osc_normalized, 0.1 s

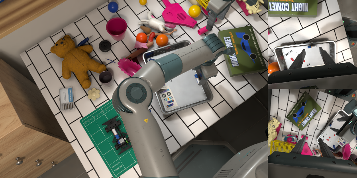R 523 -399 211, 0 0 -100, 0 100 0, 60. L 437 -244 65, 0 0 -100, -91 41 0, 64. Camera 277 180 1099, 28 -17 -94, -68 -73 -7

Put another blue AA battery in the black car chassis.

[0.000, 0.000, 0.000, 0.000, 0.000, 0.000, 0.06, 0.001, 0.002, -0.030, 0.000, 0.000, 0.000, 0.01]
